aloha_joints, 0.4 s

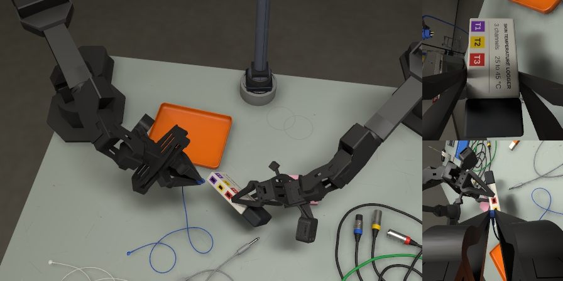R joints 29 0 106 49 55 164, 377 -152 1012, 6 74 -67, 40 -64 -66, 6. L joints 47 31 83 68 37 22, 387 -55 927, 2 -85 -53, -36 49 -80, 65. Camera 794 -102 1836, -52 -2 -85, 0 100 -2
[0.829, 0.533, 1.453, 1.184, 0.649, 0.389, 0.98, 0.504, -0.006, 1.846, 0.851, 0.956, 2.869, 0.09]

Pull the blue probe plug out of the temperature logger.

[0.829, 0.534, 1.454, 1.184, 0.650, 0.389, 0.92, 0.497, -0.007, 1.826, 0.841, 0.974, 2.877, 0.03]
